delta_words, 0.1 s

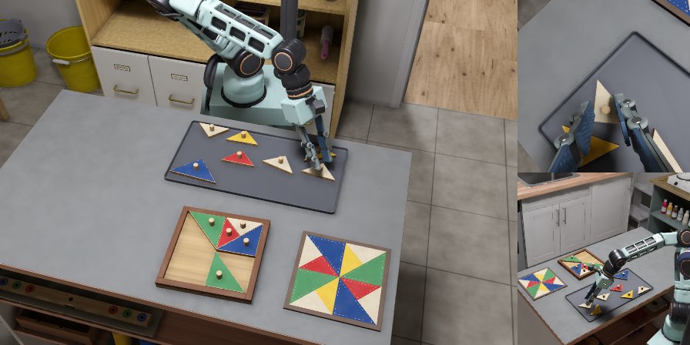R 150 1017 939, 30 89 -33, -73 -1 -68, 30. Camera 1074, -1 75 66, 100 1 0

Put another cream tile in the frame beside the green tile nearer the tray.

R down 13
